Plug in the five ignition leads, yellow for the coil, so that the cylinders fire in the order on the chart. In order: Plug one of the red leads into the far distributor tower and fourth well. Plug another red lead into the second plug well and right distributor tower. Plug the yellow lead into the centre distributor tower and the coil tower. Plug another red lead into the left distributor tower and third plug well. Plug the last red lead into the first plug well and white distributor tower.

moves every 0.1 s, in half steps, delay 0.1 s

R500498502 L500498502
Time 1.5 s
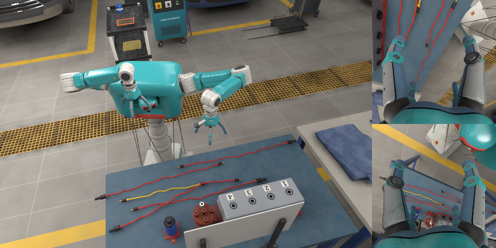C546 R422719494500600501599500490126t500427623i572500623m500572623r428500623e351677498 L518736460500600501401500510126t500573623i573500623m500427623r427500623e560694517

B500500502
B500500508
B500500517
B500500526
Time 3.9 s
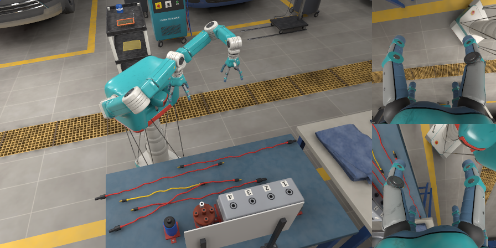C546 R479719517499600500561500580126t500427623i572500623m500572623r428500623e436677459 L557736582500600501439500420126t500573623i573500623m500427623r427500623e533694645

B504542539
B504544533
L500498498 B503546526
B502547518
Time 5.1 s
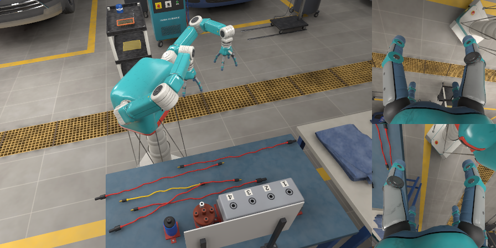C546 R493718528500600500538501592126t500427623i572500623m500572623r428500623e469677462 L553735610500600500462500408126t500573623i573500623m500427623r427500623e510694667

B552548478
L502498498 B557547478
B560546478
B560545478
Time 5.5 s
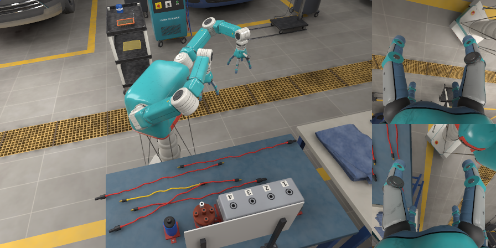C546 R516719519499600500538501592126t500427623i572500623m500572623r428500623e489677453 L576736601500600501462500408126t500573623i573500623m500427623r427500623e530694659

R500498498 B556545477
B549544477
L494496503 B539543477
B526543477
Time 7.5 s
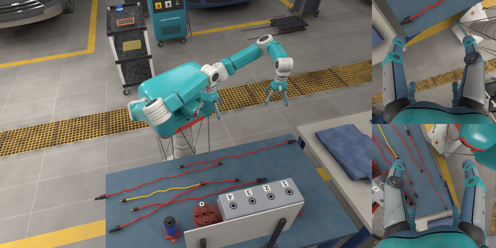C546 R516719482499600500584500555126t500427623i572500623m500572623r428500623e461677440 L611736515500600501416500445126t500573623i573500623m500427623r427500623e607694590

B502516435
B503514437
B503513443
B503511452
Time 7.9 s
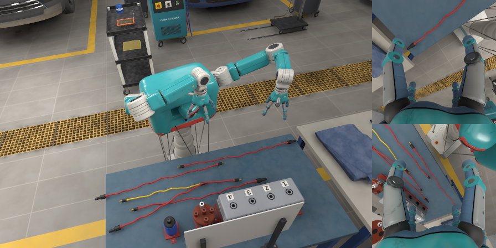C546 R506719477499600501591500540126t500427623i572500623m500572623r428500623e443677446 L606736495500600501409500460126t500573623i573500623m500427623r427500623e615694565

L500498502 B503509462
B504508473
B504507483
L500498504
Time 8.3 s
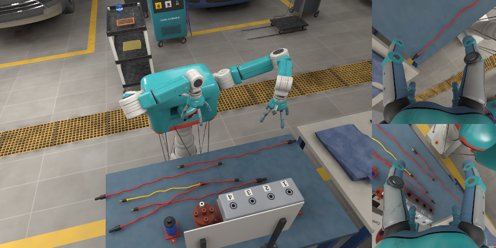C546 R500719474499600501595500530126t500427623i572500623m500572623r428500623e434677450 L601736481500600501405500470126t500573623i573500623m500427623r427500623e618694551

hold
hold
hold
hold
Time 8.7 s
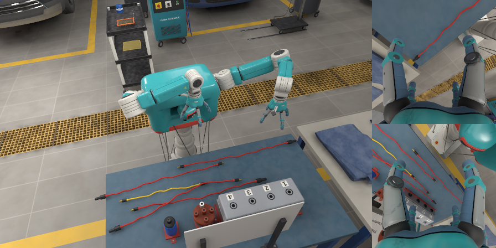C546 R500719474499600501596500529126t500427623i572500623m500572623r428500623e433677451 L601736480500600501404500471126t500573623i573500623m500427623r427500623e618694549

B500500500
R502498502500498498500
R506498501497496494500
R512498497495494493500e496496502
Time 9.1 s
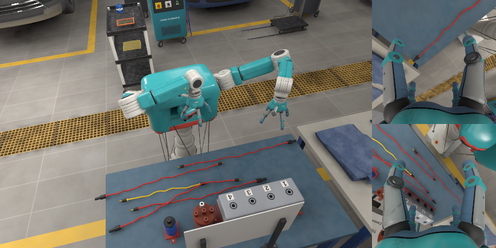C546 R500719474500600501596499530126t500427623i572500623m500572623r428500623e432677451 L601736480500600501404500471126t500573623i573500623m500427623r427500623e618694548

R517498492493490489500e494492505 L500498502
R525496489492486485500e494492505
R531496488490482481500e492492503
R534494484485480478500e490490503
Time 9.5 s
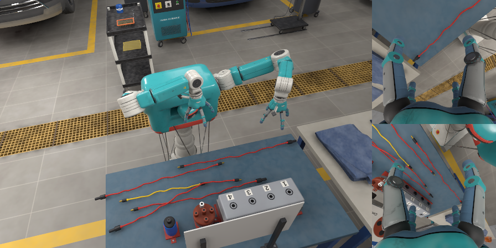C546 R504719472508600497593494536126t500427623i572500623m500572623r428500623e432676451 L601736480500600501404500471126t500573623i573500623m500427623r427500623e618694548

R540490481481474474500e487488506
R544486479476470470500e487488506
R546482479472466469500e485488506
R550474478468460469500e485486508
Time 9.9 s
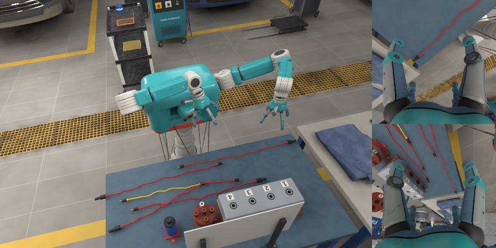C546 R513717467528595487582483554126t500427623i572500623m500572623r428500623e429674452 L601736480500600501404500471126t500573623i573500623m500427623r427500623e618694548

R552466478462456468500e483486508
R550460482458452469500e481486508
R549454486452448469500e479484510
R545446493444444470500e479484512
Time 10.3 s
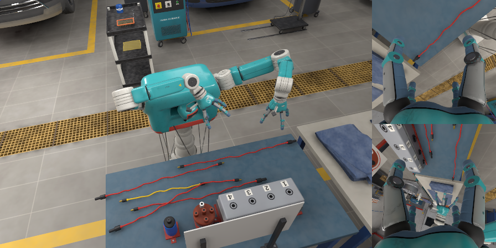C546 R526710462558578476551488585126t500427623i572500623m500572623r428500623e426671454 L601736480500600501404500471126t500573623i573500623m500427623r427500623e618694548

R543442503438440471500e477484513
R536438514432438472500e475482513
R529438527426436472500e475482513
R519442540420432473500e473484513
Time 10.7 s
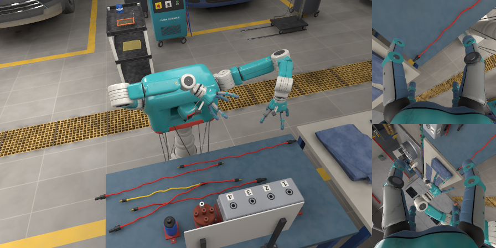C546 R536697463583551478509526596126t500427623i572500623m500572623r428500623e421667457 L601736480500600501404500471126t500573623i573500623m500427623r427500623e618694548

R508448553417430475500e473484513
R497454563415430476500e471484513
R484458556414432474500e467490510
R471462528420442471500e460504499
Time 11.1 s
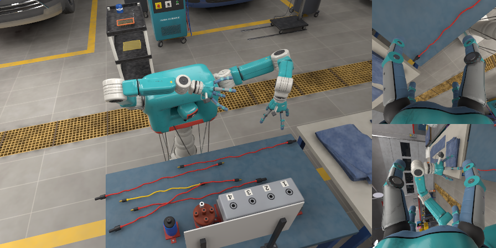C546 R537686474596527503476578558126t500427623i572500623m500572623r428500623e416663460 L601736480500600501404500471126t500573623i573500623m500427623r427500623e618694549

R461464494432454472500e454514487
R453476473439464477500e454522481
R446494464442468483500e452524481
R441514462440470489500e452526483
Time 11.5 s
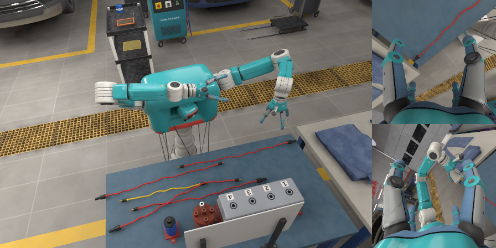C546 R528680473596516525482598504126t500427623i572500623m500572623r428500623e406665459 L601736480500600501404500471126t500573623i573500623m500427623r427500623e618694549

R437530459439470495500e454524487
R432546451440472503500e454524489
R425560446441476511500e455526491
R421574441442478517500e455526495 L498498500
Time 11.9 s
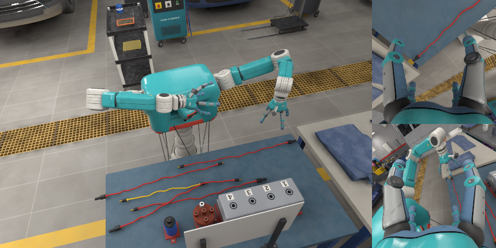C546 R514689464589528536488590458126t500427623i572500623m500572623r428500623e396670456 L601736480500600501404500471126t500573623i573500623m500427623r427500623e618694549

R414582433444480523500e457524497
R409584426449482528500e458522499
R403586423452486534500e460522501
R394588422456488537500e462522502 L500498502
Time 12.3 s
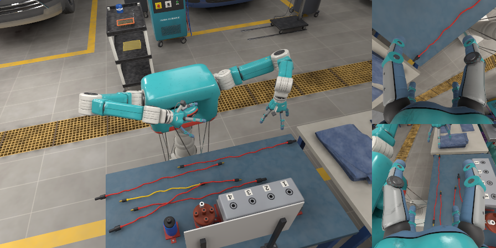C546 R497705451578553533485568428126t500427623i572500623m500572623r428500623e386676455 L601736480500600501404500471126t500573623i573500623m500427623r427500623e618694548

R390584420460490541500e464522504
R384576421463492543500e466520506
R380570423467494544500e467518508
R379562429473496543500e469518508
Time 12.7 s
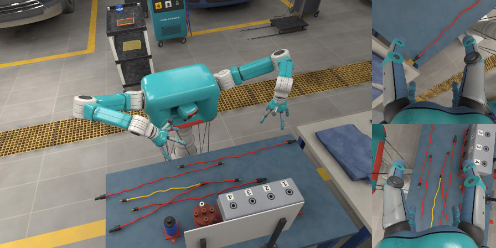C546 R469726431553583517476534409126t500427623i572500623m500572623r428500623e378681456 L601736480500600501404500471126t500573623i573500623m500427623r427500623e618694548

R380554435477500543500e471518509
R383546443479502543500e473516509
R388536451482502540500
R392528458486502538500
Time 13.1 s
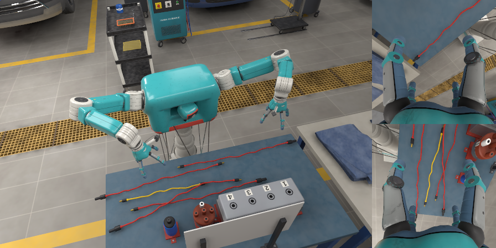C546 R446737419528596504470512405126t500427623i572500623m500572623r428500623e371685458 L601736480500600501404500471126t500573623i573500623m500427623r427500623e618694548

R399524465490504535500
R410518472492504531500
R419512479493504529500
R430508484495504525500
